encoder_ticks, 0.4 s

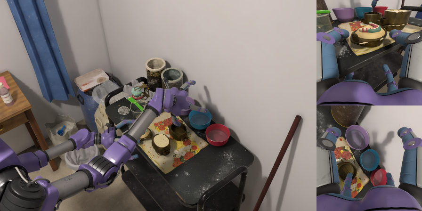R joints 47 -9 57 16 -70 104, 908 -140 961, 70 10 -71, 16 -99 3, 195, tips 0 -110 179, 110 0 179, 0 109 179, -110 0 179. L joints 8 -6 66 99 -47 45, 686 17 768, 71 -68 -17, -40 -59 70, 153, tips 0 86 179, 86 0 179, 0 -86 179, -86 0 179. Camera -30 -912 2176, 49 51 -71, 67 -74 -6
2577,1950,2698,2225,1254,3226,195,0,-110,179,110,0,179,0,109,179,-110,0,179,2136,1979,2804,3176,1509,2557,153,0,86,179,86,0,179,0,-86,179,-86,0,179

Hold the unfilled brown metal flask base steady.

2566,1955,2694,2205,1319,3230,195,0,-109,179,110,0,179,0,109,179,-110,0,179,2156,1970,2776,3172,1519,2546,153,0,86,179,87,0,179,0,-86,179,-86,0,179
